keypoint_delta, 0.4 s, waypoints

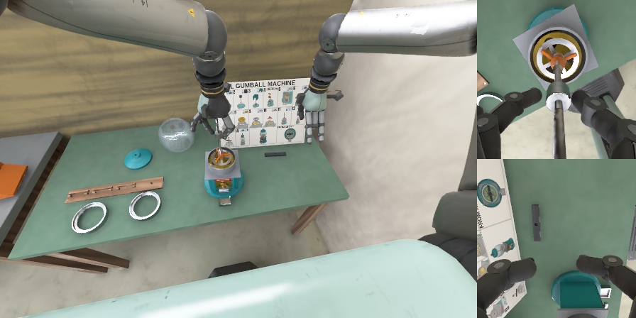R 250 462 517, 0 100 0, 15 0 -99, 35, tips 0 -28 129, 23 99 132, 0 26 131, -23 103 129. L -69 416 423, -1 100 -1, 89 0 -45, 29, tips 0 25 145, 23 -85 142, 0 -22 147, -23 -83 142. Base. Camera 727, 0 80 60, 100 0 0

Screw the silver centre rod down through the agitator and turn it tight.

R500500500500499504501499495t500500500i500504496m500500500r500500500 L501500500506500545494500455t500502499i500483488m500497500r500482488 B500500500
